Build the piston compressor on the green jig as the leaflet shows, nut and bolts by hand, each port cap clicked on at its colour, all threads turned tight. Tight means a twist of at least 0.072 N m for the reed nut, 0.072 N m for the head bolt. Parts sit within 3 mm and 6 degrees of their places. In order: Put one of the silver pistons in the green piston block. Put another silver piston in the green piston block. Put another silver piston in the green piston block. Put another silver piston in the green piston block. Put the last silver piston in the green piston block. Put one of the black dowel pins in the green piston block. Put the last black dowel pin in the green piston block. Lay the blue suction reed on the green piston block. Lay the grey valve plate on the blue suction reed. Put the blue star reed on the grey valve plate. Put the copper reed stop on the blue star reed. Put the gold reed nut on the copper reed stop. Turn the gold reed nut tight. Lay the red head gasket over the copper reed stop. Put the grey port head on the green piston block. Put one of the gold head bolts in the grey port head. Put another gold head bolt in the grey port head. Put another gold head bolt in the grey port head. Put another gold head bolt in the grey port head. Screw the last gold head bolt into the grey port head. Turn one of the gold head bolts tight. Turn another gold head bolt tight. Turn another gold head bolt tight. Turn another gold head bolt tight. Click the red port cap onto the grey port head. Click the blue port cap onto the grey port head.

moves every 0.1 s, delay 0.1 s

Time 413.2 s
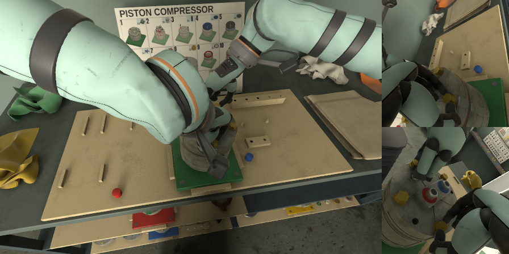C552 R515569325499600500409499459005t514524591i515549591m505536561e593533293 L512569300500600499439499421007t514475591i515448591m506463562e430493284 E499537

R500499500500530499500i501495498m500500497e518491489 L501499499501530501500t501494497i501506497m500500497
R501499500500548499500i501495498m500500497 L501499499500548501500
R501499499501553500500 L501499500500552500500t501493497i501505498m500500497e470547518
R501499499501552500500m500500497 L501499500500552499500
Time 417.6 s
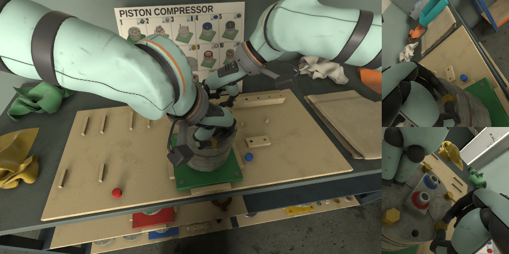C552 R515569326501600500401501515003t515526590i515548591m506536555e601524287 L512569300499600500406499466004t514474590i516452590m505464559e419506290 E499537

R501499498500541501500t500503499i500497499m500501499 L501499499499543499500t500497499i500502499m500500499
R500498498500523501500t500501500i500499500m500500501e496485497 L501499499500524499500t499500499i500501499m500500501
R499499498500499500500t500499500i500501500 L500499499500499499500t499502500i500499500
R499499498500471499500t500498500i500502500 L499499500500471500500t499502500i500498500
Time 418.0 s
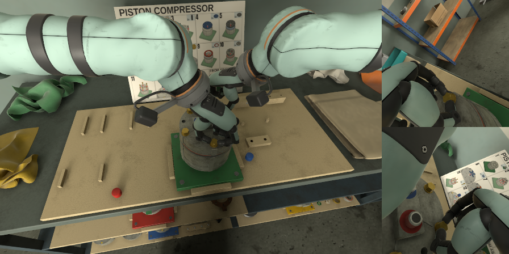C552 R516569325500600500425500566004t514526590i515548592m506537554e602515283 L513569300500600501403500522004t515474590i516451591m505464557e419521295 E499537

R498500499500453500500t500497500i500502499 L499499500500453501500t500502500
R498499499500448501500t500497500i500502499 L499498499500448500500t500502500
R499498499500448501500t500500501i500495500m500500508 L498498498500448499500t500495500i499499501m500500504
R499498498500448500500t500500501i500496501 L498498498501449500500t500498500i499499501
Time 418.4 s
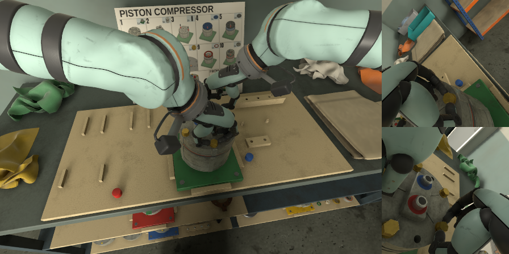C552 R515569325501600500401501513008t514523590i515550591m506536555e601524287 L512569301499600500407499464007t514476590i516449591m505464558e420506289 E499537

R498499498500456500500t500501500i500500501 L499497499501457500500t501498499i500501500
R499499499500475500500t500503498i500500498m500501501 L500497500501475500500t501496498i501505498m500499499
R500499499500499500500t501507498i501495497m500500498 L500498499501498500500t501494497i501506497m500500497
R500499499500528499500t501509497i501493496m500500497e516491490 L501499499501527501500
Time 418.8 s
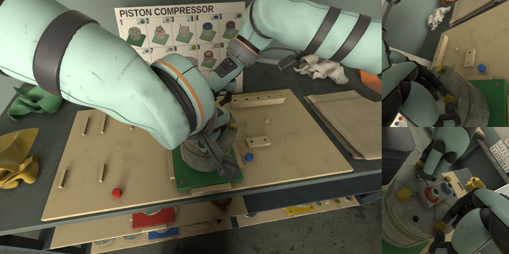C552 R515569325500600500411500454006t514524590i515549592m506536562e592531294 L512569300500600499443499418005t514475590i515450591m505464561e431493284 E499537

R501499500500547499500m500500497 L501499499500547501500t501493497i501504498m500500497
R501499499501552500500m500500497 L501499499500552500500i501504499m500500497e469549518
R502499499501552500500m500500497 L501499500500552499500
R501498498500551501500 L501499500500552499500m500500497
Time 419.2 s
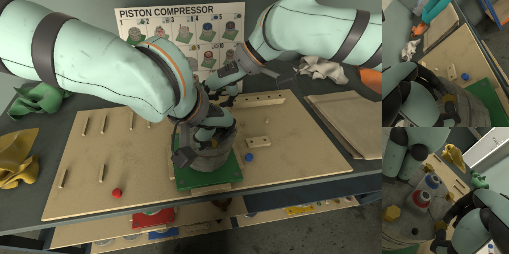C552 R515569326501600500401501510003t514526590i515548591m506536559e600524287 L512569300499600500408499462004t515474590i516452590m505463557e420506289 E499537

R501498498500545501500t501504498i501496498 L501499499500546499500t500496499i500504499m500500499
R500498498500527501500t500501500i500499500m500500501 L501499498499528499500t500499500i500501500m500500501
R499498498501504501500t500499500i500501500 L500499499499505499500t499501500i500499500
R498499498501476500500t500498500 L499499500500476500500t499502500
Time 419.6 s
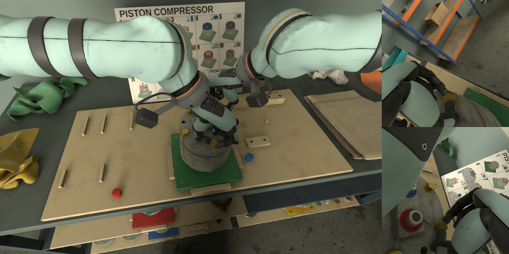C552 R516569326500600499425500566003t514526590i515548591m506536557e601513282 L513569300500600500403500523003t515473590i516452591m505464556e419522295 E499537

R498499498500455499500t500497500i500502499 L499499500500455501500t499503500i500498499
R498498499500448500500t500497500i500502499 L498498499500448500500i500498500
R498498499500448501500t501502500i500499500m500500504 L498498498501448500500t500496500i499499501m500500506
R499499498500449501500t501505499i501496499m500500503 L498498498501449500500i499499501
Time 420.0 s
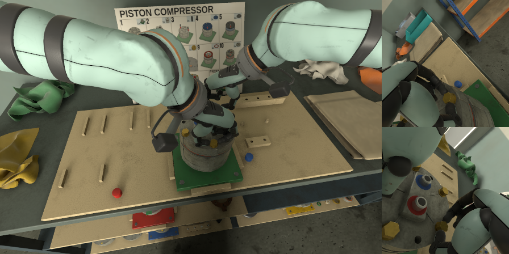C552 R516569325501600500401501516008t514523590i515550591m506536558e601522286 L512569301499600499405499468008t514476590i516449590m505464557e419507290 E499537

R499499498500454500500t501508498i501493498m500500499e471514520 L499498499501454499500t500497500i499499501
R499499498499471500500t501507498 L499498500501471500500t501499499i500502499m500499501
R499499499500493500500t500506498 L500498499501493501500t501496498i501505498m500500498
R500499500500522499500i501494497m500500497 L501498499501522501500t501494497i501507497m500500497
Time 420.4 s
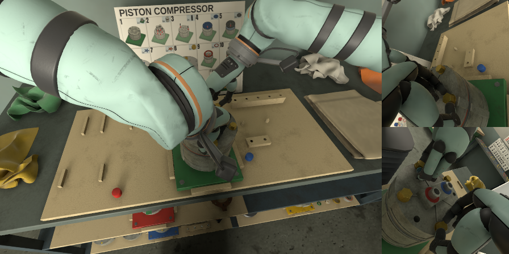C552 R515569325499600500411499455004t515526590i516548591m506536559e592529293 L512569300500600499443500418006t514475591i515448592m505464562e430494285 E499537

R500499500500545499500 L501499499500544500500i501505498
R500499500500552499500t500506497i501494497m500500497 L500499500500552500500t501493497i501505498m500500497
R501499499500552500500e516471481 L501499500500553500500
R501499499500551500500 L501499500500552499500m500500497
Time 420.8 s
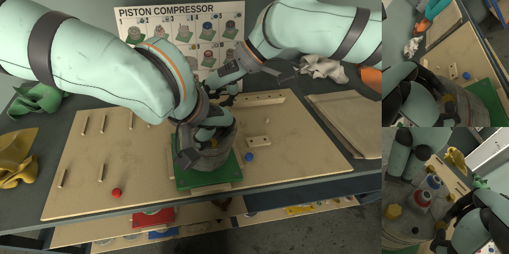C552 R515569325501600500400501507003t515526590i515548591m506536556e600524287 L512569300499600500409499458004t515473590i516452590m505464559e420504288 E499537

R501498498500548501500t501505498i501496498m500500499 L501499499499548499500t500495498i500504498
R500498498501531501500t500502499i500498499 L501499499499532499500t500498499i500501499m500500501
R500498499501509501500t500499500i500500499m500500501 L500499499499511499500t500501500i500499500
R499499498500481500500t500498500i500501500m500500501 L499499500500482500500t499502500
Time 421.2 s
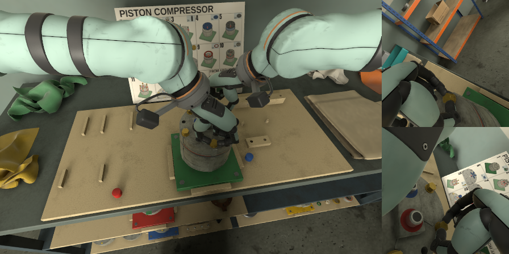C552 R516569325500600500424500565003t514526590i515548591m506536554e601512282 L513569300500600500402500522003t515473590i515452591m505464557e419520295 E499537

R498499498500458499500t500497500i500502500 L499499500500457500500t499502500i500498500
R498498499500449500500t500497500i500503500 L499498499500449500500t500503500i500498500
R499498499500448500500t500500501i500499501m499500507 L498498498501448500500t500498500i500499501m500500504
R499499499500449500500t500500501i500496501 L498498498501449500500t500495500i499499501
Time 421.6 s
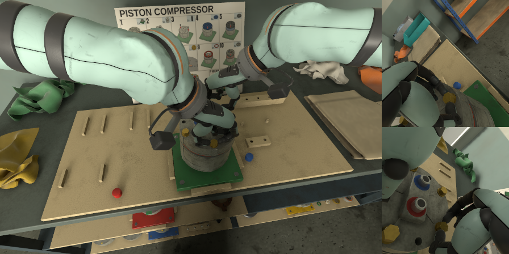C552 R516569325501600500402501520008t514523590i515550591m506536555e601520285 L512569301499600500404499472007t515476590i515449591m505464558e419506289 E499537

R498499498500451501500 L498498499501452499500t500497500
R498499498500467500500t500502499i500499499 L499498500501467500500t500499499i500502499
R499499499500485500500t501505498i501498497m500501500 L500498500501485501500t501497498i501505498m500500498
Rt501507497i501496496m500500497e494499503 L501498499501495501500t501494497i501506497m500500497
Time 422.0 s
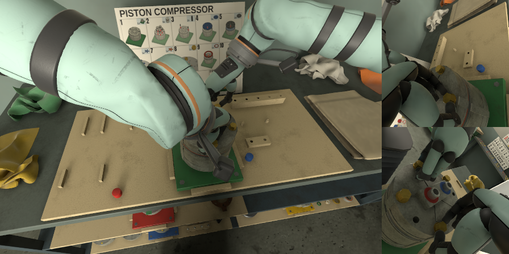C552 R515569325499600500411500453006t514524591i515548592m505536562e591529294 L512569300500600499443500418006t514475591i515449591m505464562e432491283 E499537

Ri501495497
R500499498500500499500t501507498i501495498 Lt501492497i501504499m500500497
Rm500500497
R500498498500503500500i501494498 L500499499500503500500m500500497
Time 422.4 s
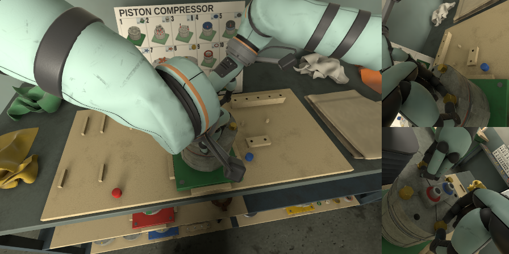C552 R515569325499600500412500452003t515526590i516548590m505536559e591528293 L512569300500600500445500416004t514474590i516452590m505464559e432491283 E499537

R500499499500521500500m500500497 L501499499500521500500i500505498
R500499500500542499500m500500497 L501499499499542501500m500500497
R501499500500552499500 L501499499500552500500e466542517
R501499499500553500500 L501499499500553499500i501505497e473559522
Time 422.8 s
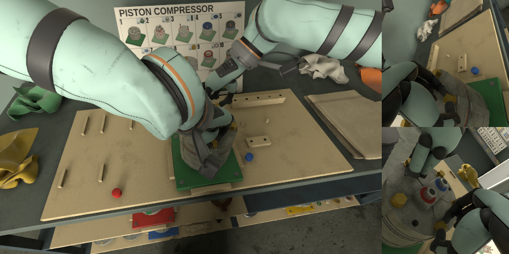C552 R515569325501600500402501482003t515526590i516547591m505536555e597526290 L512569300499600500422499438003t515474590i515452591m505464555e425497286 E499537

R501499498501552501500m500501499 L501499499500552499500m500499499
R501499498501549501500t501506497i501495497 L501499499499550499500t501494498i501504498m500499499
R500498498501534501500t500502499i500498499 L501499499499535499500t500498499i500502499
R499498498501515501500t500499500i499500500m500499501e495489498 L500499499500516499500t499501500i500500501m500501501e505512505
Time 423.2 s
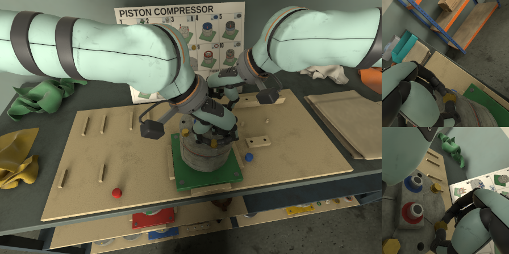C552 R516569326501600500418501557004t514526590i516548591m505537554e601513282 L512569300499600500401499511004t515473590i515452591m505463554e418519294 E499537

R499498497500488500500i500501500 L499499499500488500500t499502500i500499500m500501501
R498499498500463500500t501498500i500502500 L499499500500462501500t499502500i500498500
R498499499500451500500t500497500i500502500 L499499500500451500500t500503500i500497500
R499499499500448500500i500501500m500500502 L498499499500449499500t500501500i500499501m500500502
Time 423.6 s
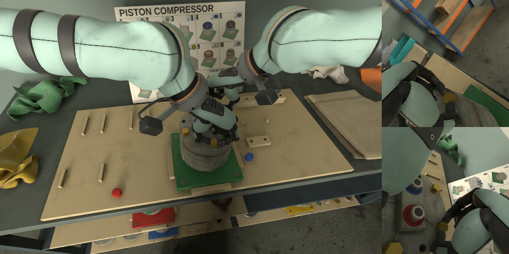C552 R516569325501600500407501536006t515524590i516550592m505536554e601517284 L513569300499600500401499487006t514476590i515450591m505464554e419508290 E499537

R498499499500448501500t500500501i500495500m500500508 L498498498500449500500t500495500m500500508
R498499498499449501500t500500501 L498498498501449500500t500495500i499500500
R499499498500462500500i500495500 L499497499502461500500t500499500
R499499499500481500500t500502499i500499499 L500497499501481500500t500499499i500503499m500499501
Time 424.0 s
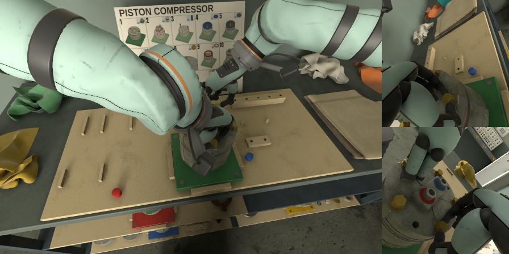C552 R515569325499600500408499462006t514523591i515547592m505536561e593527293 L512569300500600499436499423005t514474591i515449592m505464561e430492284 E499537

R500499499500508499500t501505498i501497497m500501499e502506500 L501498499500508500500t501495497i501506498m500500498
R501499500500535499500t501508497i502494496m500500497 L501500499500535501500t501493497i501507497m500500497
R501499500500549500500i501494496 L501500499500549500500t501494497
R501499499500553500500i501492496m500500497 L501499499500553499500t501493497i501506498m500500497e470551519
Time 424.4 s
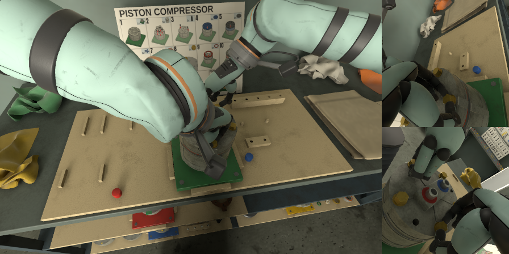C552 R515569325500600500403500476004t515525590i516547592m505536561e596528291 L512569300499600499425499434004t515474590i515452591m505464560e426496286 E499537

R502498499500552500500t501506498m500500497 L501499499500552499500
R502498498501551501500i501493497 L501499500500551499500m500500497
R501498498501540501500t500503499i501496499m500500499e496473492 L501499499500541499500t500497499i501503499m500500499
R500498498500521501500t499500500i500500499m500500502 L500499499500523499500t499500500i500500499m500500502
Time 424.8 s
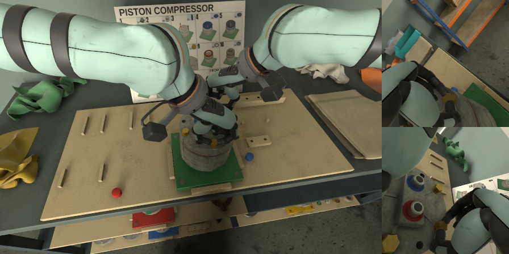C552 R516569325501600500415501553003t515526590i515547592m505536557e602516283 L513569300499600500400499506003t516473590i515452591m506464557e418516293 E499537

R499498498500495500500t500499500i500501500m500500502 L500499499500496500500t499501500i500499499m500500502
R498499498500468499500t500498500i500502499 L499500500500467500500t499502500i499498500
R499499498500452500500t500497500i500502499 L498499500500451500500t500503501i500498500
R499499499500448501500t500496500i500503499 L498498498500448500500i500497500
